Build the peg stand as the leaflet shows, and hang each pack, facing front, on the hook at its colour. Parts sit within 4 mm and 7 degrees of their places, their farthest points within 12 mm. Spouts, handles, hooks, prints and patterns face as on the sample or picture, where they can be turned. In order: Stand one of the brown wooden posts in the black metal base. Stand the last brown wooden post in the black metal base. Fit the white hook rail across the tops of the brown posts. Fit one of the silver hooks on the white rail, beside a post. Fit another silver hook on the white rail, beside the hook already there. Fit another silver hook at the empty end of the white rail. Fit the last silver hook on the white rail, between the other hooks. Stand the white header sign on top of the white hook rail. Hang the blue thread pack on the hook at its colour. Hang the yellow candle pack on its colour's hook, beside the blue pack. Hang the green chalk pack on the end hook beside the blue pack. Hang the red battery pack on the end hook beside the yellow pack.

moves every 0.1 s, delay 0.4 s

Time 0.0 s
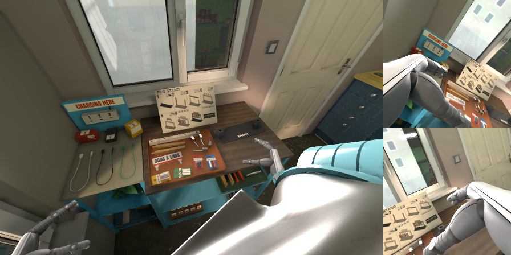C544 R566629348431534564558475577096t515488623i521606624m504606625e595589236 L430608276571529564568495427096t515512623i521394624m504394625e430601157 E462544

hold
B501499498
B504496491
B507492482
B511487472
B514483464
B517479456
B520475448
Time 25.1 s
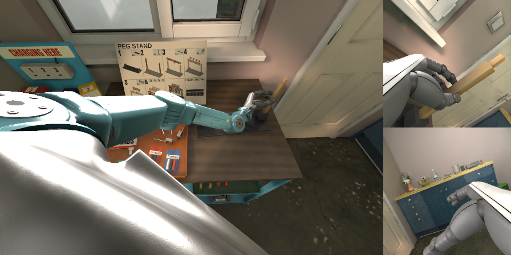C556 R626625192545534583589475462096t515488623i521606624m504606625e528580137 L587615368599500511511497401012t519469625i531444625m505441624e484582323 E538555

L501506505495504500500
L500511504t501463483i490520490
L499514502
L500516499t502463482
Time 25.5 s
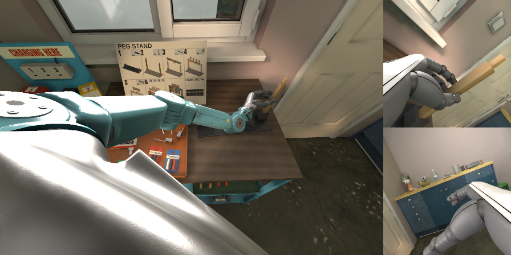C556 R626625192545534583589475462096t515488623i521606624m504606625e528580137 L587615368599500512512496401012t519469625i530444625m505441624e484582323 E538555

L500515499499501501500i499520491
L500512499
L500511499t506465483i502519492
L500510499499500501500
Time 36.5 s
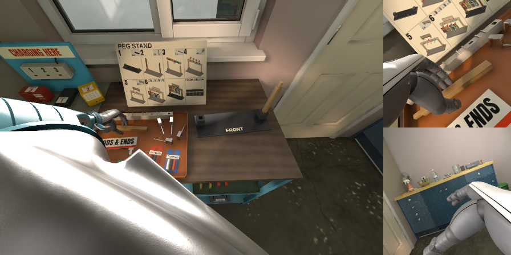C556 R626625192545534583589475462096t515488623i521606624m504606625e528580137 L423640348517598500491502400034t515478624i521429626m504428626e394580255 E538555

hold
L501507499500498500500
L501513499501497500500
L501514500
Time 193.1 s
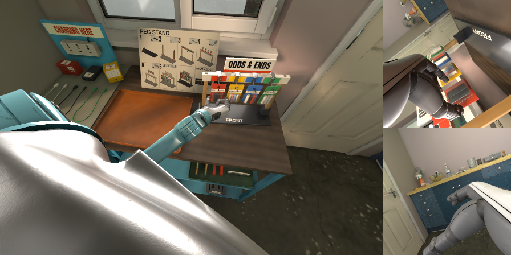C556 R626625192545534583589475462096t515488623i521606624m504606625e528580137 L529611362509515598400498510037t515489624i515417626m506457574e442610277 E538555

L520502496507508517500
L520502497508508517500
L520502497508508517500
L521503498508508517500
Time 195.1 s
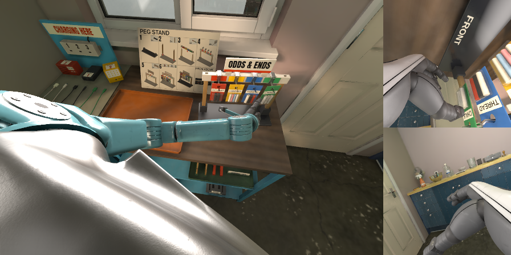C556 R626625192545534583589475462096t515488623i521606624m504606625e528579137 L569613352559493581476403508040t515491624i515415626m506457574e468597313 E538555

L505499510503503506500
L502500504
hold
hold
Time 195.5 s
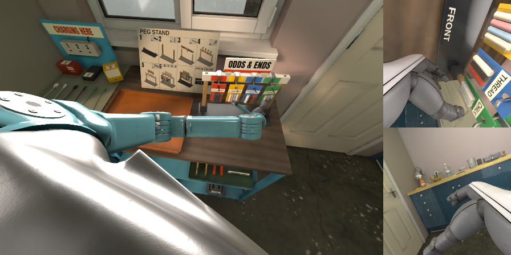C556 R626625192545534583589475462096t515488623i521606624m504606625e528579137 L576614354568494573496400495040t515491624i515415626m506457574e475592316 E538555

L502499507
L503498514500499500500
L504498515
L503499511t501497500i501502500
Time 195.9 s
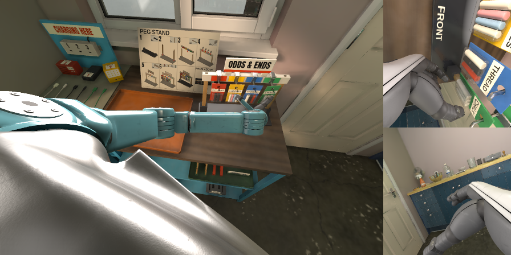C556 R626625192545534583589475462096t515488623i521606624m504606625e528579137 L578614357570495571501400492040t515491624i515415626m506457574e477590318 E538555

L502500508t501496500i501503500
L501499505t501493500i501505500m500500497
Lt500499500i500501500m500499500
Lm500500501
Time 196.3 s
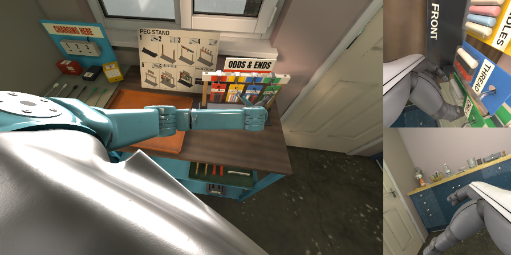C556 R626625192545534583589475462096t515488623i521606624m504606625e528579137 L579613361569495572502400492040t515491624i515415626m506457574e478589319 E538555

Lt500499500i500503500
Lt500496500i500505500
hold
Lt500496500i500501500
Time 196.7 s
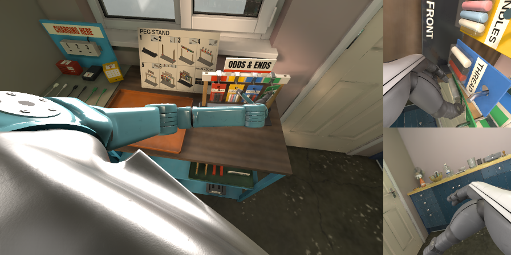C556 R626625192545534583589475462096t515488623i521606624m504606625e528579137 L579613363569495572501400492034t516486624i516419626m506456573e479588319 E538555

Lt500498500i500503500m500500499
Lt500496499i500506499m500500497
hold
Lt500495499i500506499m500500497
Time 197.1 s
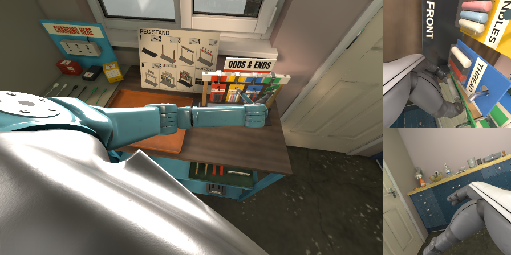C556 R626625192545534583589475462096t515488623i521606624m504606625e528579137 L579613363569495572501400492031t515485624i515421626m506457574e479588319 E538555

Lt500494500m500500497
Lm500500497
Lm500500497
hold
Lm500499498
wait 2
L500498500
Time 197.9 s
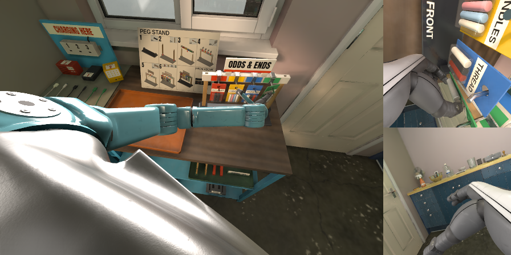C556 R626625192545534583589475462096t515488623i521606624m504606625e528579137 L579613363569495572501400492030t515485624i515423625m506456568e479588319 E538555

L499498500499504500500
L499498501498510500500
L497499502498515500500
L497499501498517499500
L498500501498518499500
L498500501498518499500
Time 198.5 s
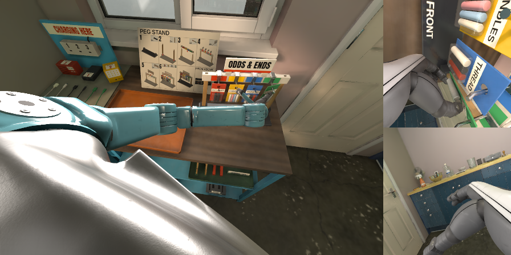C556 R626625192545534583589475462096t515488623i521606624m504606625e528579137 L579613363571496570501400493030t515484624i515423625m506455567e478588320 E538555

L498499501498514500500
L499499501
L500500500
hold
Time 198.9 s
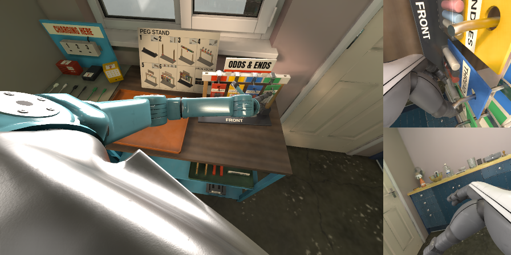C556 R626625192545534583589475462096t515488623i521606624m504606625e528579137 L579613363585497553499400496030t515484624i515423625m506455567e470584326 E538555

hold
L500500501501500499500
hold
L500502500501499499500
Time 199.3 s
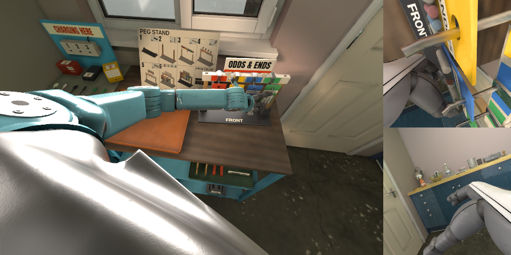C556 R626625192545534583589475462096t515488623i521606624m504606625e528579137 L579612363591498542499400498030t515484624i515423625m506455567e467581330 E538555

L500502500
L500502500500500500500
Lt499496500i501504500
Lt499499500i500501500
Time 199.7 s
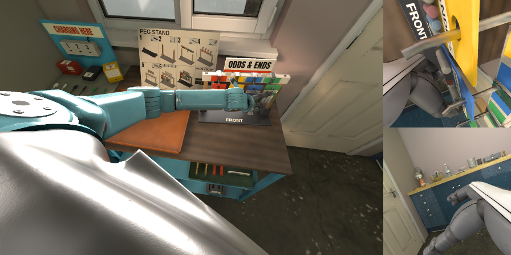C556 R626625192545534583589475462096t515488623i521606624m504606625e528579137 L579612363591497542498400497030t515484624i515423625m506455567e467581330 E538555

Lt500501500i500499500
Lt501501500i500499500
Lt501502500i500498500
Lt500503500i500498500
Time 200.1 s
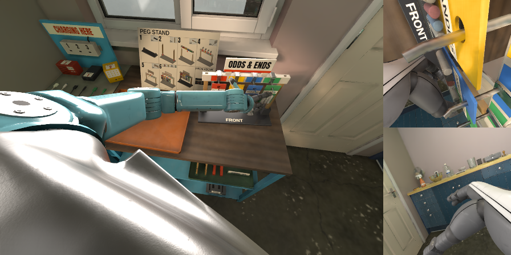C556 R626625192545534583589475462096t515488623i521606624m504606625e528579137 L579613363591496542498400496031t515485624i515423625m506455567e467581329 E538555

Lt500504500i500496500
Li500497500
Lm500501503
Lm500501505
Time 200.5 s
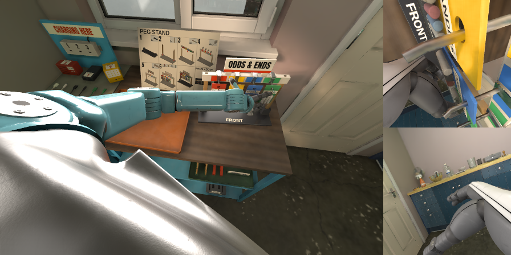C556 R626625192545534583589475462096t515488623i521606624m504606625e528579137 L579613363591496542498400496033t515486624i515420625m506455567e467581329 E538555

Lm500500505
Lm500500504
Lm500500503
hold
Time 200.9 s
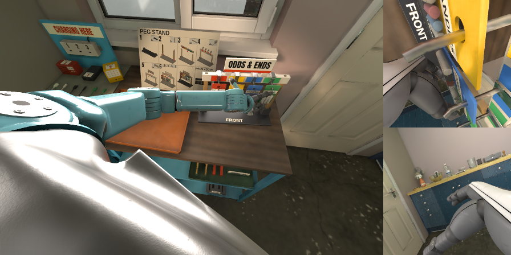C556 R626625192545534583589475462096t515488623i521606624m504606625e528579137 L579613363591496542498400496038t515489624i515417625m506456567e467581329 E538555

hold
L496500496
L492501492500499500500t500501500i500498500
L488501488500495500500e491512492
L487499487500491500500e494516487
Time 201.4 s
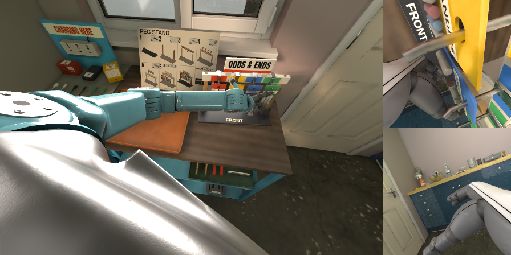C556 R626625192545534583589475462096t515488623i521606624m504606625e528579137 L579613363591496542498400496038t515490624i515417625m506456574e467581329 E538555

L491500489499486501500t500501500
L496500493499483501500
L499501495499481501500
L498501497500481501500
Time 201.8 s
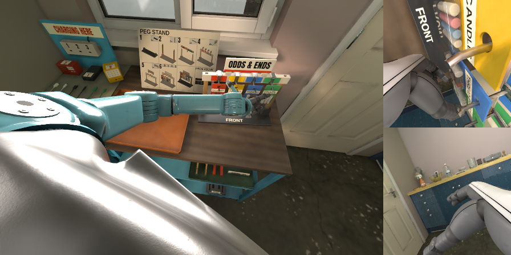C556 R626625192545534583589475462096t515488623i521606624m504606625e528579137 L576613360589496545498400496039t515490624i515416625m506456574e464584328 E538555

L493501494501481500500
L487501491501481499500
L485502488502481498500
L486502488502481498500
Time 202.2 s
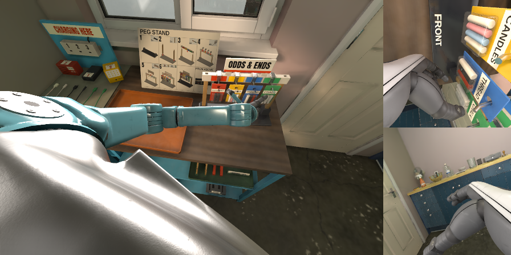C556 R626625192545534583589475462096t515488623i521606624m504606625e528580137 L573614358575499566500400498040t515491625i515415625m506456574e468590321 E538555

L488502491502481499500
L490501496502482499500
L493500504502486499500
L496500510501490499500
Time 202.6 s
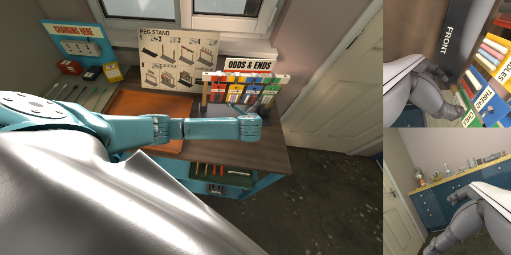C556 R626625192545534583589475462096t515488623i521606624m504606625e528580137 L568614355557497582500400496040t515491625i515415625m506456574e473594314 E538555

L499499509500494500500
hold
L500500500
hold
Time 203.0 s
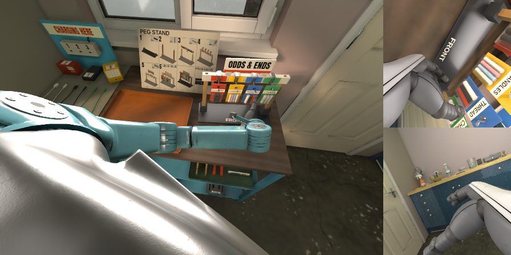C556 R626625192545534583589475462096t515488623i521606624m504606625e528580137 L562614355534493594500400493040t515491625i515415625m506456574e479596308 E538555

hold
L500500509500503501500
L500499517501505501500
L500498519
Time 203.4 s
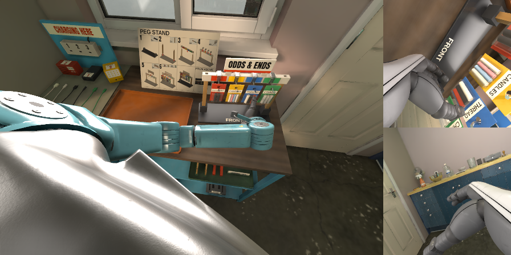C556 R626625192545534583589475462096t515488623i521606624m504606625e528580137 L562614356531493595500400493040t515491625i515415625m506456574e481596308 E538555

L501499514t500498500i500502500
L501499508t500497500i501504500
L501500504t500499500i500502500
L500500502t500497500i500503500
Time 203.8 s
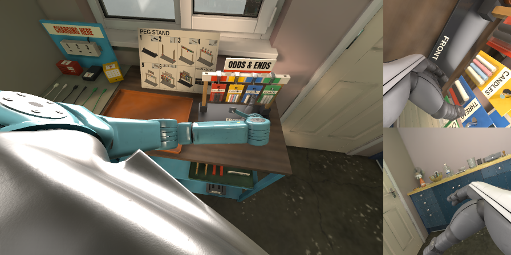C556 R626625192545534583589475462096t515488623i521606624m504606625e528580137 L562614360535493594501400492040t515491625i515415625m506456574e479595310 E538555

Lt500499500i500499500
Li500503500
Lt500496500i500505500
hold
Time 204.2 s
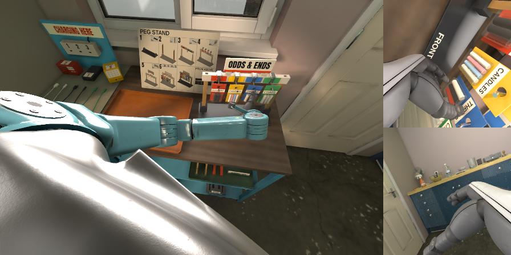C556 R626625192545534583589475462096t515488623i521606624m504606625e528580137 L562614364535493593500400492037t515489625i515418625m506456574e479594312 E538555

Lt500496500i500505500
Lt500501500i500501500
Lt500496500i500504500m500500499
Lt500495499i500505499m500500497
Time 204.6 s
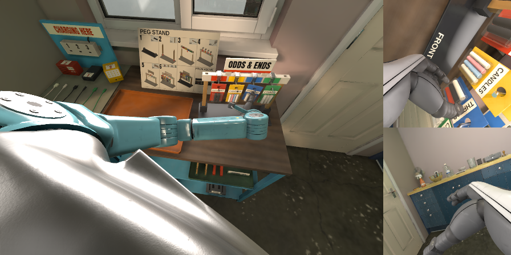C556 R626625192545534583589475462096t515488623i521606624m504606625e528580137 L562614364535493593500400492033t515487625i515422625m506456574e479594312 E538555

Lt500494499
Lt500494499i501506499m500500497
Lm500500497
Lm500500497
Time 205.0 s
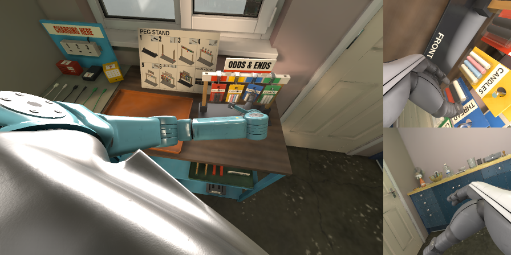C556 R626625192545534583589475462096t515488623i521606624m504606625e528580137 L562614364535493593500400492031t515486625i515423625m506456574e479594312 E538555

Lm500500497
hold
hold
L500498500
L501497500499499500500
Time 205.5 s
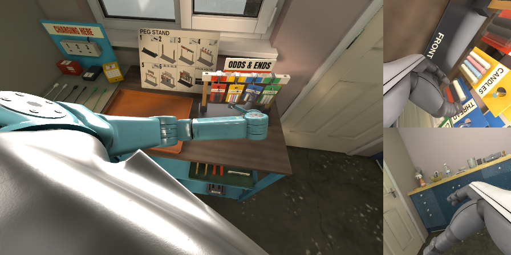C556 R626625192545534583589475462096t515488623i521606624m504606625e528580137 L562614364535493593500400492030t515484624i515424625m506456569e479594312 E538555

L502497499497494500500
L503498497494487499500
L504497497493484499500
L504498497493484499500
L503499498496490500500
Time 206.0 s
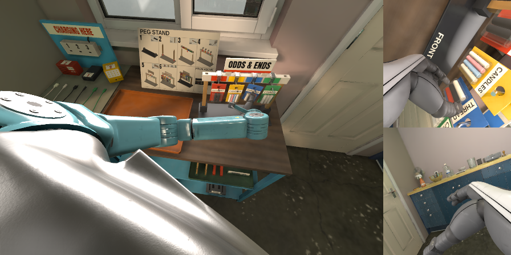C556 R626625192545534583589475462096t515488623i521606624m504606625e528580137 L562613364535493593500400492030t515484624i515424625m506456567e479594312 E538555

L501499498498496500500
hold
hold
hold
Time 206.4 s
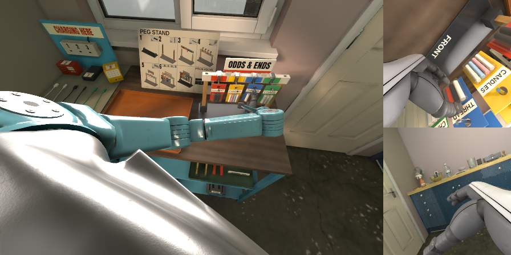C556 R626625192545534583589475462096t515488623i521606624m504606625e528580137 L563612363515501599500400502030t515484624i515424625m506456567e490591308 E538555

L500501501
L500502500501500500500
L500503500
L500503500
hold
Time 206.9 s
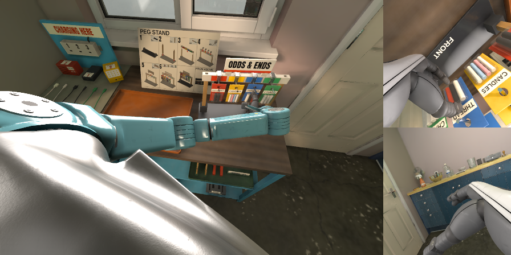C556 R626625192545534583589475462096t515488623i521606624m504606625e528580137 L563612362512503599500400503030t515484624i515424625m506456567e492590308 E538555

Lt500496500i500504500m500500499
Lt500499500i500501500m500500499
Lt500501500i500499500m500500501
Lt500501500i500499500m500500501
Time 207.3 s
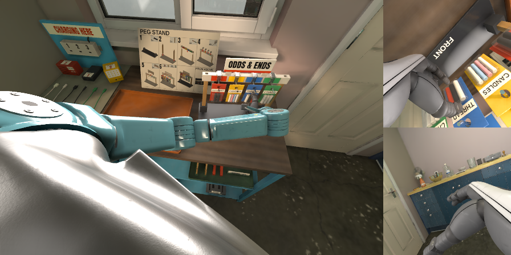C556 R626625192545534583589475462096t515488623i521606624m504606625e528580137 L563613362512502599500400502030t515484624i515424625m506456567e492590307 E538555

Lt500502500i500498500
Lt500503500i500498500
Lt500504500i500496500
Lt500503500i500496500m500500502
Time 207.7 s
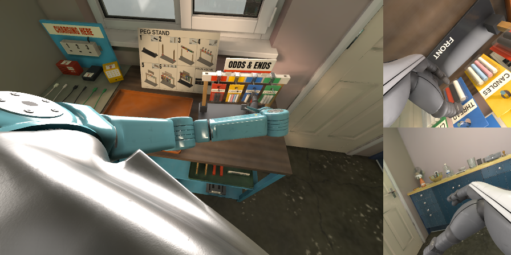C556 R626625192545534583589475462096t515488623i521606624m504606625e528580137 L563613362512502599500400502031t515485624i515423625m506456567e492590307 E538555

Lm500500504
Lm500500505
Lm500500504
Lm500500503
hold
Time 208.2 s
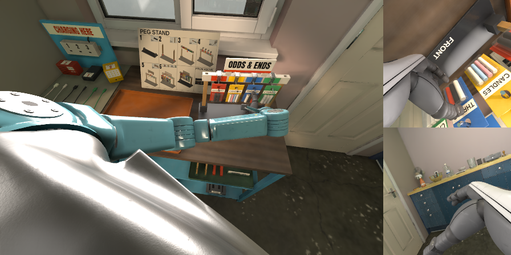C556 R626625192545534583589475462096t515488623i521606624m504606625e528580137 L563613363512502599500400502037t515489624i515418625m506456568e492590307 E538555

hold
L499500494
L498500489t500501500i500498500
L494500484
L489500483501499500500
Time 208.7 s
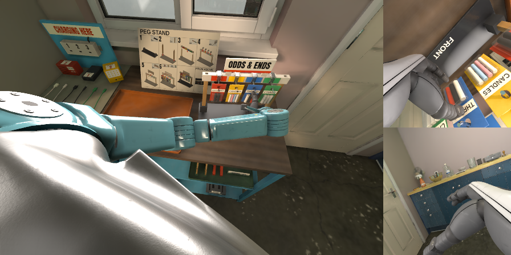C556 R626625192545534583589475462096t515488623i521606624m504606625e528580137 L563613363512502599500400502038t515490624i515417625m506457574e492590307 E538555

L478502489503498500500t500501500
L470506496505497500500
L467506497506495501500
L472504495506495501500
